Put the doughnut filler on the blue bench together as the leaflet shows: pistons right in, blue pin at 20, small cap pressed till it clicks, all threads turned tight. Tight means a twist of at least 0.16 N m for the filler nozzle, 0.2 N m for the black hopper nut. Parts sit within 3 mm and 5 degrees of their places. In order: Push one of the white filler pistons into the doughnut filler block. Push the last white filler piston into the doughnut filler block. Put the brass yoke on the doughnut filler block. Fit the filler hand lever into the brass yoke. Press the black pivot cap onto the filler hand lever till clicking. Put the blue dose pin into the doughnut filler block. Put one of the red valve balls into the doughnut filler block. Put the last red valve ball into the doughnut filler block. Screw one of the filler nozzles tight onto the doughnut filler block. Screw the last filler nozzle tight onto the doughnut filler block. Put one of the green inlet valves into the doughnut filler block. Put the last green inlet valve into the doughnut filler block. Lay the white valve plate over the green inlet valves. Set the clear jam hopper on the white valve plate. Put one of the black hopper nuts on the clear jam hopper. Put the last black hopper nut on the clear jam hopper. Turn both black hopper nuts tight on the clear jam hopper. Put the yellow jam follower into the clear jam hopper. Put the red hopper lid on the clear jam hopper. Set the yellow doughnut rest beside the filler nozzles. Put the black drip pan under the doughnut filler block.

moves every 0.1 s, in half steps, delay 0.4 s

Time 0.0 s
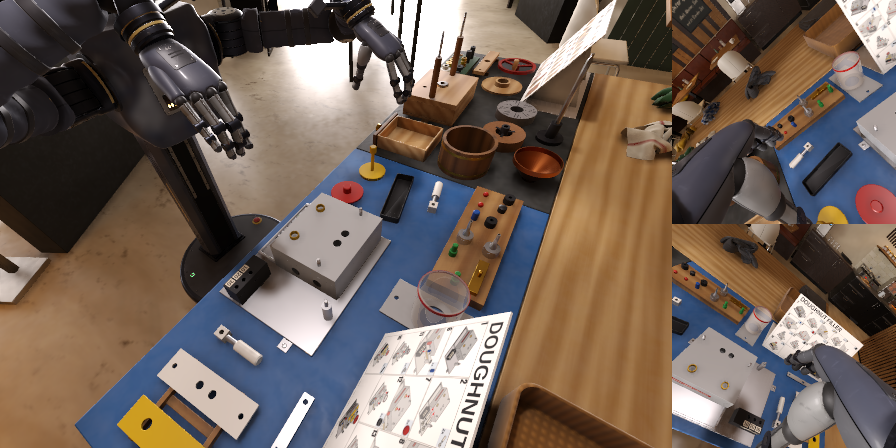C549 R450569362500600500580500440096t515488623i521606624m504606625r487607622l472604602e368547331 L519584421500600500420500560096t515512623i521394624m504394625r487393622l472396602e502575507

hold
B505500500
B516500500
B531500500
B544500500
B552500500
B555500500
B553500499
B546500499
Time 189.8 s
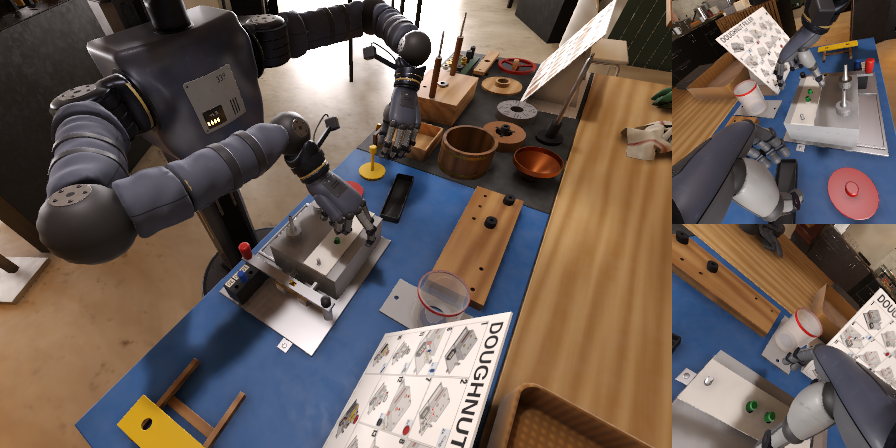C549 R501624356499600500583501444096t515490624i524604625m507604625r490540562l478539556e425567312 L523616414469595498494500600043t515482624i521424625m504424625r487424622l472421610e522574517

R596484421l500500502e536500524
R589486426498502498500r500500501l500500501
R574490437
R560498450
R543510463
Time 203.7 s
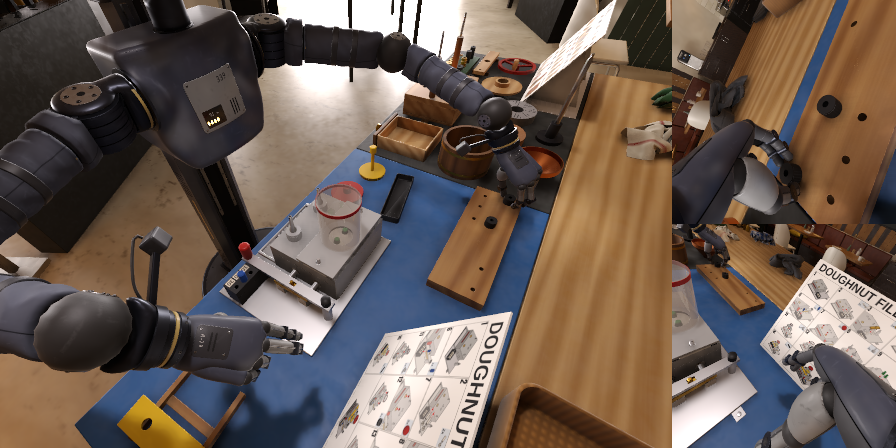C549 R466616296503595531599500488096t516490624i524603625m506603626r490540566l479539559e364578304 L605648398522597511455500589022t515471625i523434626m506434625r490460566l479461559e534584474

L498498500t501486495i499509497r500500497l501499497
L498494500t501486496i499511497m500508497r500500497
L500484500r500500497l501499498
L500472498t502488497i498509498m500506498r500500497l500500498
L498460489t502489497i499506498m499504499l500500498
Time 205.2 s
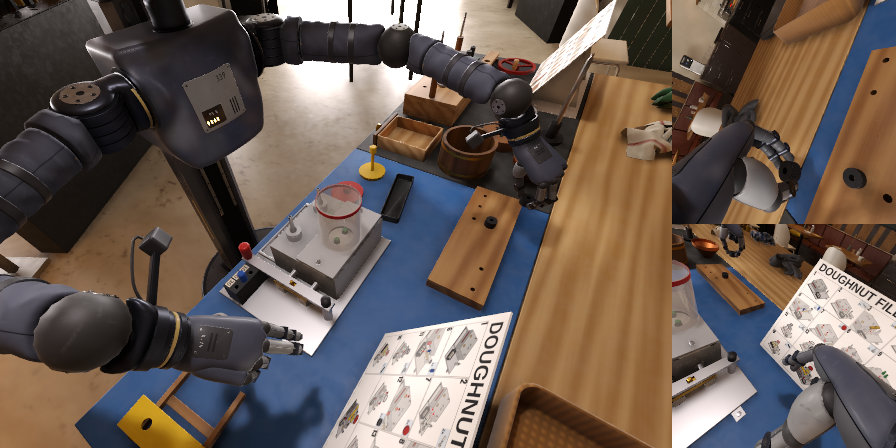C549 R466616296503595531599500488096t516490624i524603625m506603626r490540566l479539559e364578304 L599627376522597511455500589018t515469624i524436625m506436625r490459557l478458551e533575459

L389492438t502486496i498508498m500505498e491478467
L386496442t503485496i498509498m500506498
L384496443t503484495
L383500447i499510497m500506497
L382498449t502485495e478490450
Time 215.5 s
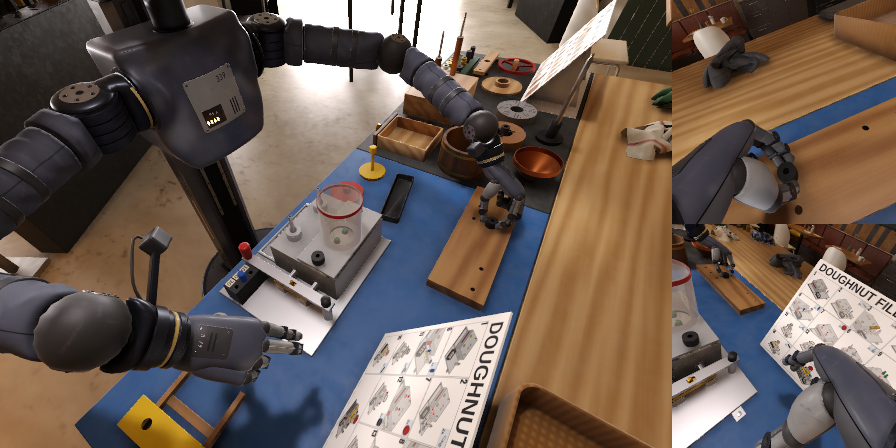C549 R466616296503595531599500488096t516490624i524603625m506603626r490540566l479539559e364576304 L588648379481594471416500555020t515471624i524436626m506435625r490459566l478461559e534585473

L498472502r500500497l500500498
L485466501500496500500
L469464499500492500500r500499497l500499498
L445466500500490500500e501462533
Re500504500 L422466501500488500500t501489497i499506498r500499498l500499498
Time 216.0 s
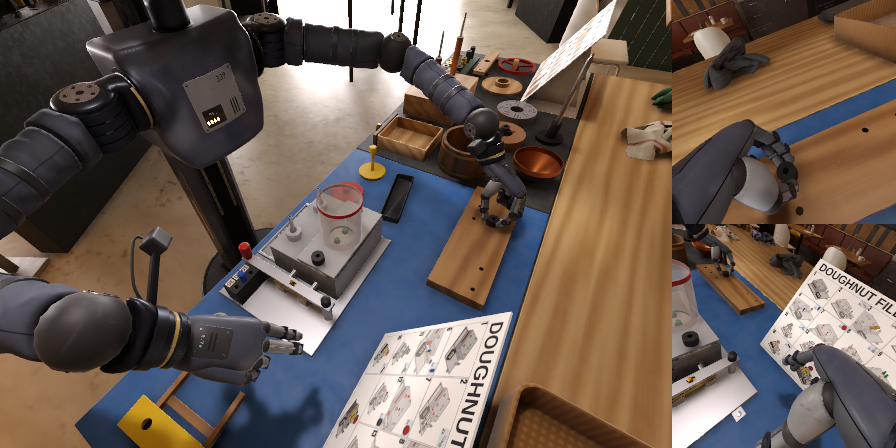C549 R466616296503595531599500488096t516490624i524603625m506603626r490540566l479539559e364576304 L588646380481594471416500555019t515470624i524437625m507435625r490459561l479460555e534584473

L400464500500482502500i499505498r500499498l500499498
L384464498502478502500t501488497i499506498m499506498e499478524
L376462497502478500500t501486496i499507498r500499499e500476510
L371464498500478502500t501485496m500507498e501484496
L369464497500476502500i498508498e502484474
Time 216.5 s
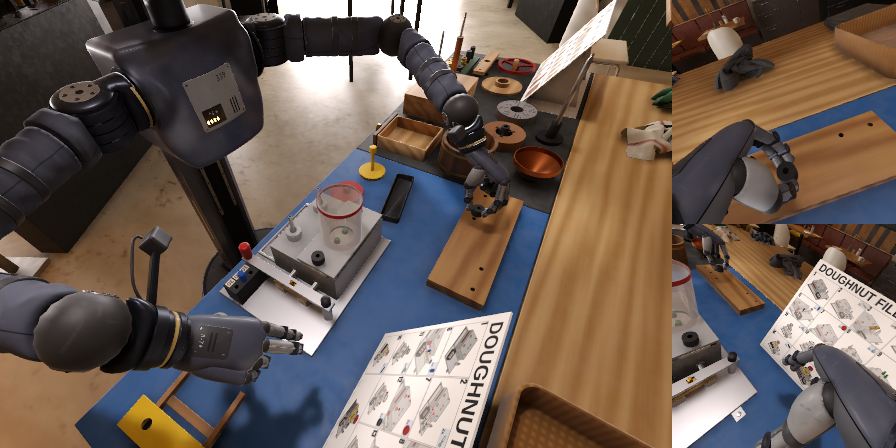C549 R466616296503595531599500488096t516490624i524603625m506603626r490540566l479539559e364576304 L573636380485594470412501547019t515470624i524437625m507435625r490458557l478459552e534576480

L371466498502476502500m500508497e503484458
L376468497502478502500e501484439
L380470496502480500500e500484426
L396476497502482500500e497486423
L414486499502486502500e493488431
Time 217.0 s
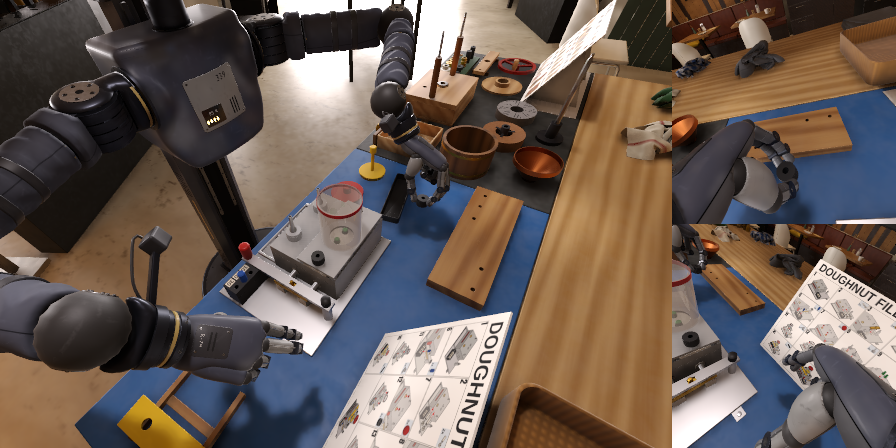C549 R466616296503595531599500488096t516490624i524603625m506603626r490540566l479539559e364576304 L539625379492594466403501526018t515469624i524437625m506436625r490458556l478458551e534571482

L439500499502490502500e494498445
L461514499502494500500
L482526500502496500500
L494530501
L500520500502500502500
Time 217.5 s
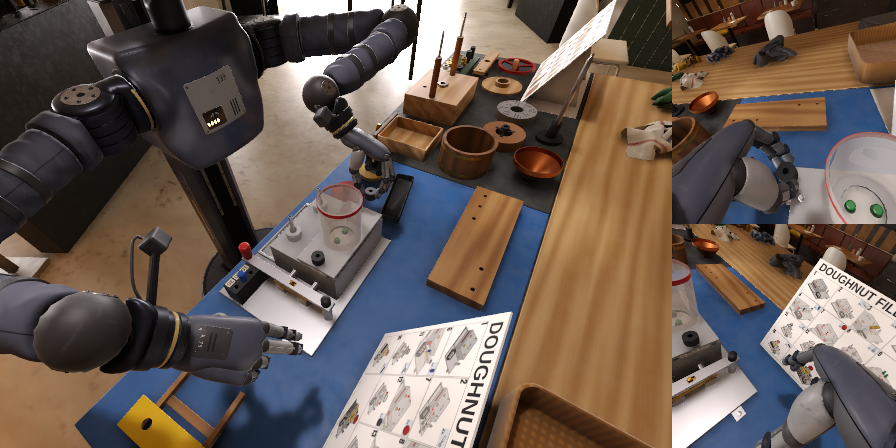C549 R466616296503595531599500488096t516490624i524603625m506603626r490540566l479539559e364577304 L511619378497593465400501509018t515470624i523437625m506436625r490457556l478458551e534567464

hold
hold
hold
L498502500502500498500
L498504500504500499500t500485496i499508498
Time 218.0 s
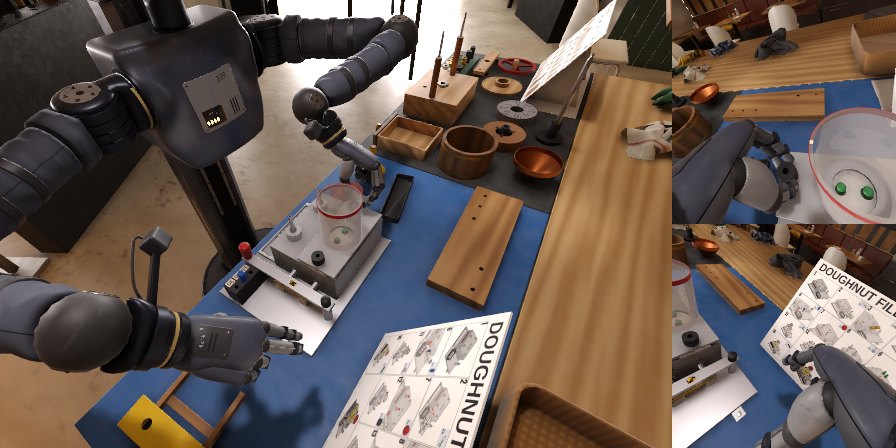C549 R466616296503595531599500488096t516490624i524603625m506603626r490540566l479539559e364577304 L508625378497594466400500506018t515470624i523437625m506436625r490457556l478458551e533571458

L498512500
L498518500
L498520502
L500516502500504500500
L502510500500522500500
L502504500500540500500e507488549
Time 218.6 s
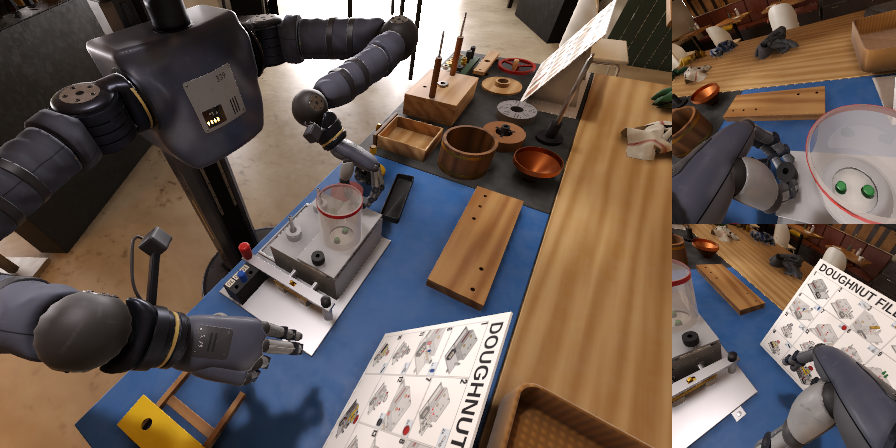C549 R466616296503595531599500488096t516490624i524603625m506603626r490540566l479539559e364577304 L508626378498595468400500506018t514470624i524437625m506436625r490457556l478458551e533571457

L502502502500550500500
L504502501500552500500
L502502500500552500500
L502502500498552500500e498490553
L504502501500552500500
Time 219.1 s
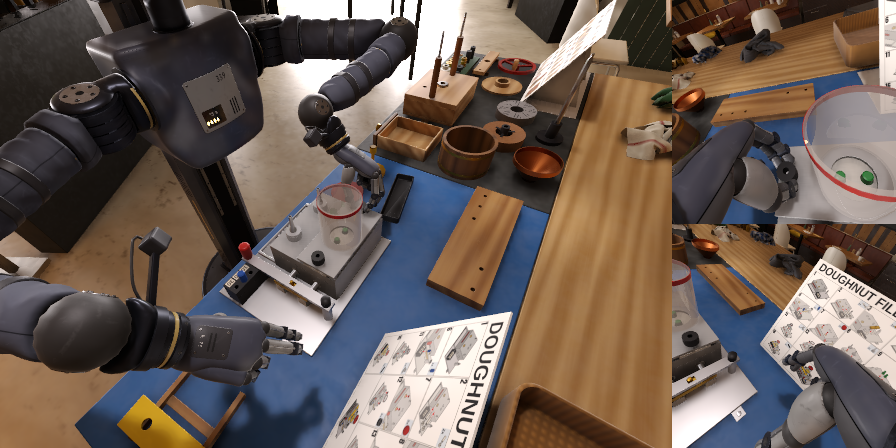C549 R466616296503595531599500488096t516490624i524603625m506603626r490540566l479539559e364577304 L508629378493595468402500522018t514469624i524437625m506436624r490457556l478458551e534572463

L504502499500548500500
L502502500500530500500
hold
hold
hold
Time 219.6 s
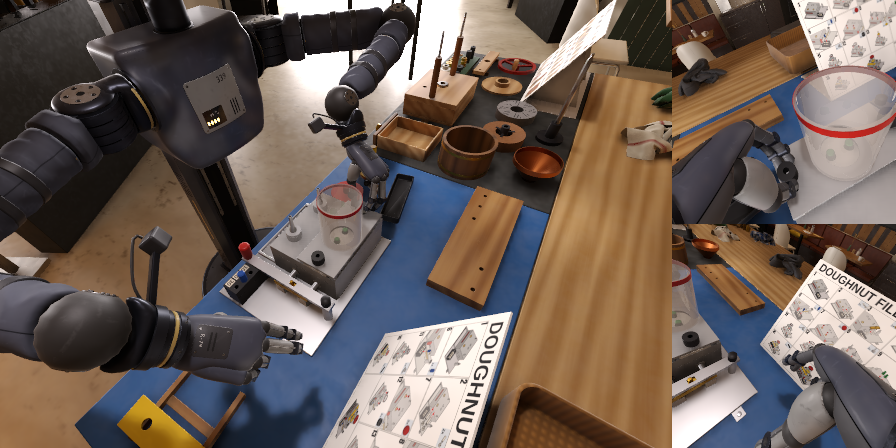C549 R466616296503595531599500488096t516490624i524603625m506603626r490540566l479539559e364577304 L508629378479595475424500566018t515469624i524437625m506436624r490457556l478458551e534569478

R507498516500506500500t499512501i500493500m500493500
R513498534500512500500t499515501i500489500m500489500
R519498553500516498500t500513501i500489500m500489500 Lt499485495m500506498
R526498567500524498500t500511500i500489500m500489500
R534498586502532500500t500512500i500488500m500488500
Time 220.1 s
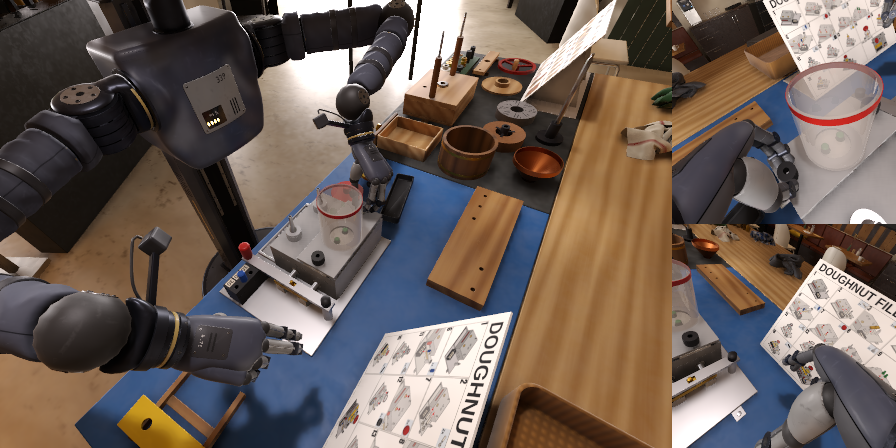C549 R466616296503595531599500488096t516490624i524603625m506603626r490540566l479539559e364577304 L508629378476595478434501575018t515469624i524437625m506437624r490457556l478458551e534569481

R539496601502538500500t500511500i500489500m500488500
R542496606502542498500t500509500i500489500m500488500 L502502500
R540498603502542498500t500502499i500499499m500498499
R535500590502538498500t501510498i500495499m500495498r500501498l500500498
R530504575502530498500t500499500i500499500m500499500r500501500l500499500e577504495
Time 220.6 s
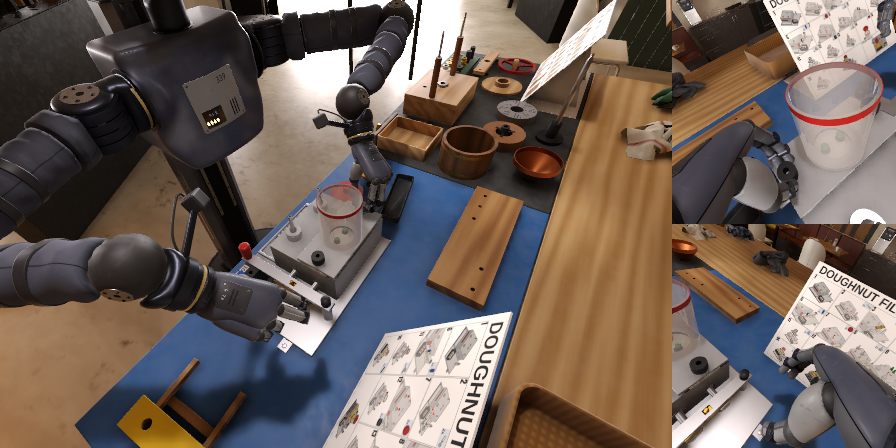C549 R472616312510595530595500469060t515511625i524585626m506586626r490540566l479539559e364576304 L508629378476595478434501575018t515469624i524437625m506436624r490457556l478458551e534569481

R521516554502522498500t500506499i500494500m500494499r500500499l500500499e558502497
R513526534502516498500t500498501i500498501m500498501r500500501l500500501e541512501
R507532516500510500500t500505500i500498500m500498500e522518501
R503534505500504500500t500498501i500501500m500501501r500500501
R500524500t500498500
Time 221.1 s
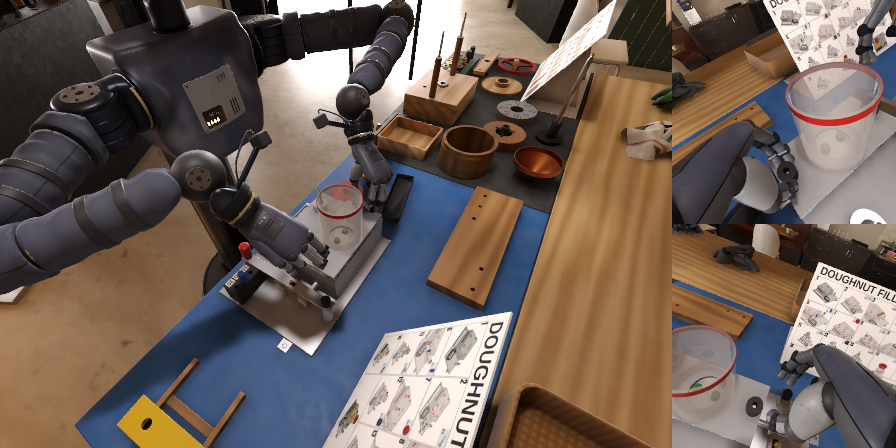C549 R482615338521594526578500438038t515522624i524575625m506575624r490541565l479539558e382577301 L508629378476595478434501575018t515469624i524437625m506436624r490457556l478458551e534568481

hold
hold
hold
R500516500 Lt499489497i499506498m500504499
R500532500 L502500500t500496499i500502499m500501499
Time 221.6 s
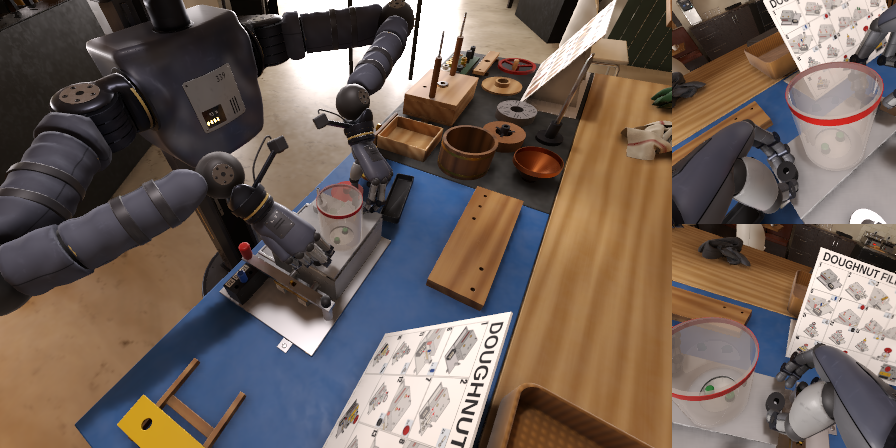C549 R484623342524594525573500431036t515522625i524573625m506573625r490540566l478539559e388581301 L508629378476595478434501575018t515469624i524437625m506436624r490457556l478458551e534569481

R500534500 Lt500501500i500499500m500499500
R500528502t500504500i500496500m500496500 L500498500t500502500i500498500m500498500
R500516502i500498500m500498500 Lt500503500i500497500m500497500
R498506502t501513498i500494499m500494498r500500498l501500498 L497500503500498502500t500503500i500496500m500496500
R481502510t500502500i500499500m500498500r500499500l501500500 L482502514500486502500m500498500
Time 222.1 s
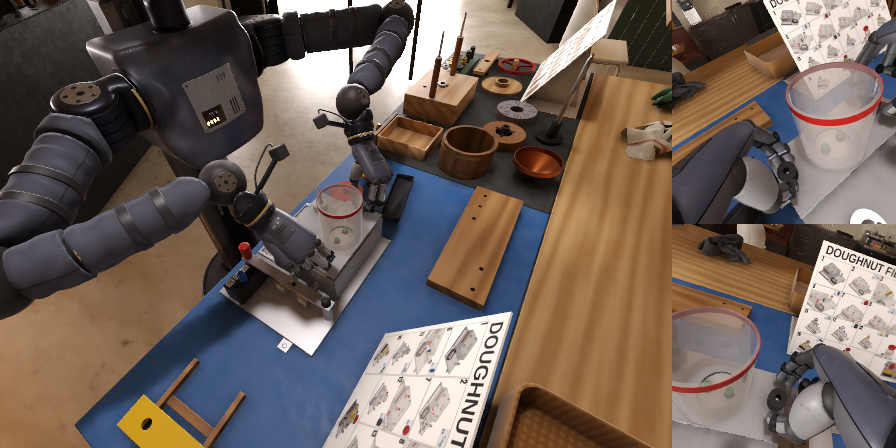C549 R484627342523594525573500432038t515520624i524574625m506574625r490540566l478539559e387583302 L508629378476595478434500575019t515470624i524437625m506436624r490457556l478458551e534569481

R464502516t500508498i500495499m500495499r500500499l500500499 L469502520498472500500t500502500i500497500r500502503l500501501
R454500504t499495501i500499500m500500501r500500501l500500501 L460502497498468500500
R456502488i499493500 L461504471500468502500i499504499l500501501
R499502467i497486499e486490499 L503504460500468502500i499504499m500510499r500500502l500500501e501504431
R551500456i498484498e530492496 L551504464500466502500i499501500m500512498l501500502e500498463
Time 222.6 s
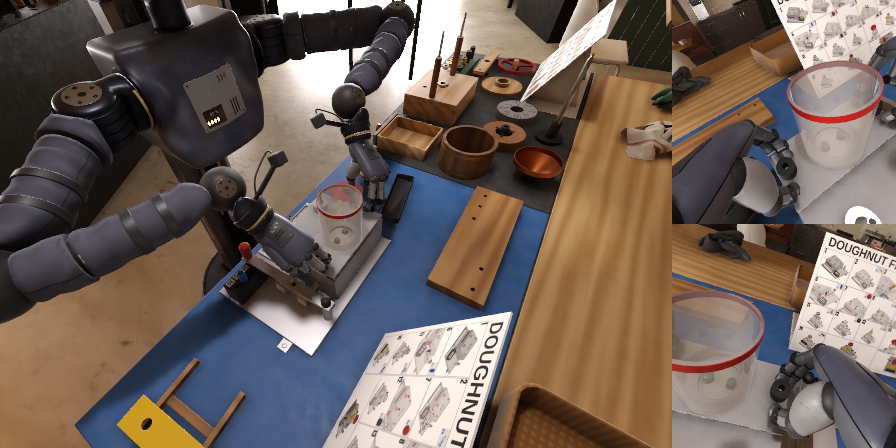C549 R482630343524594525573499431028t516529624i524573626m506571625r490540565l479539559e386585302 L506629380478594476428500569031t515474624i525428626m506428625r490458556l478458551e534569481

R567498484i499494499 L561502501500466502500m500505499r500500502
R552500522i500501500 L543506538500468502500m500499500r500500502
R540498530i501503501 L533504546500480500500m500497501r500500502l500500502
R534500530t511505501 L528500541m500497501r500500502
R504504554t516508501i500502500 L490502545500498500500t491489499r500500502
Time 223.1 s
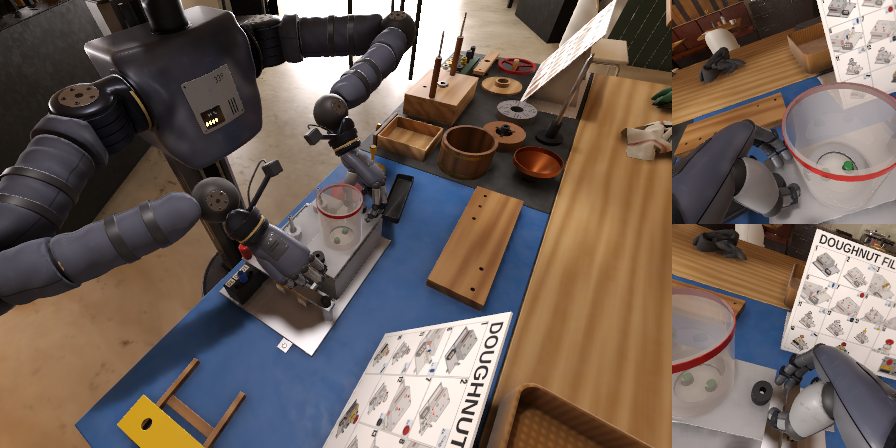C549 R483630336524594525573500431028t515525624i523566625m506569625r490540566l479539559e382583302 L509630373486594469410501543028t515475624i523431625m506434624r490459560l478459553e534572468

R468504571t519512501 L448502541t491485498l500500502e499500494
R447502527t509507499 L439500505t497494499r500500502e499498457
R437504478t500501500 L453496461t501500500e497500434
R442504458t497498500m499494498 L466498441l500500501e493502429
R448506458502504502500m497484496 L474500435i501509499
